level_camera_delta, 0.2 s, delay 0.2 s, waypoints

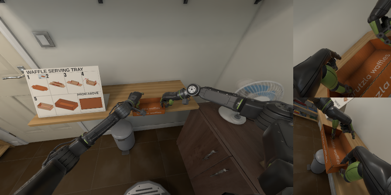R 117 492 453, -22 98 -1, -86 -19 48, 0, tips 11 41 122, 16 55 123, 6 45 64, -10 42 57, -22 41 52. L -41 481 501, 20 82 53, -27 57 -78, 61, tips 14 5 123, 15 -99 125, 6 -44 75, -10 -40 66, -21 -39 59. Base. Head -7 42. Camera 525, 0 67 74, 100 0 0

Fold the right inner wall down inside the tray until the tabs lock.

R500498501499500508500t513527486i505477488m500500499r500500499l500501499 L499511499500499499513t500512496i500500500m500500500r500500500l500500500 B500500500 E503499
